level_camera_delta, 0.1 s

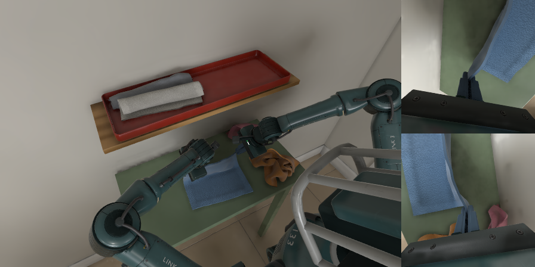R 143 727 558, -33 90 28, -41 -41 82, 3. L -58 720 469, -26 91 32, 40 40 -82, 3. Base. Camera 836, -1 75 67, 100 1 0

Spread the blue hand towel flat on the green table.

R490521520498500500501 L490523519498500499501
